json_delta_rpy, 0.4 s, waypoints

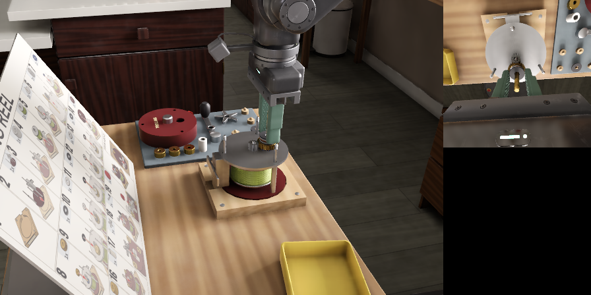R 548 110 112, 0 0 -100, 45 -89 0, 27. Camera 480 811 515, 17 -83 -53, -98 -21 1

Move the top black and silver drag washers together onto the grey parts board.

{"arm": {"position": {"x": -0.1, "y": -0.1, "z": -1.3}, "grip": 0.38}}
